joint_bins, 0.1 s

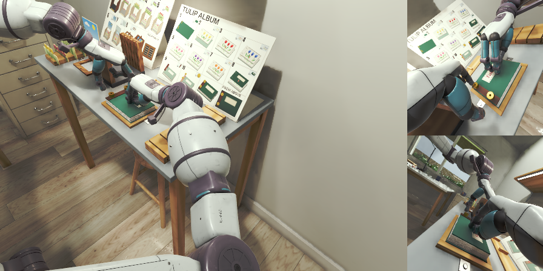R joints 97 23 -70 96 113 -41 -51, 653 240 45, -8 58 -81, -11 81 58, 0, tips 23 62 150, 35 69 156, 9 67 156. L joints 143 83 -112 125 74 -51 26, 637 354 57, 0 0 -100, -93 37 0, 49, tips 22 -11 153, 20 -107 154, 9 -54 92. Torso joints 296. Base. Camera 369 -446 578, 48 54 -69, 78 -62 6

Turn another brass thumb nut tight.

128 128 128 128 128 128 128 0 128 128 128 128 128 128 128 128 128 128 128 128 130 126 127 130 103 128 128 128 128 128 128 128 128 128 128 128 128 128
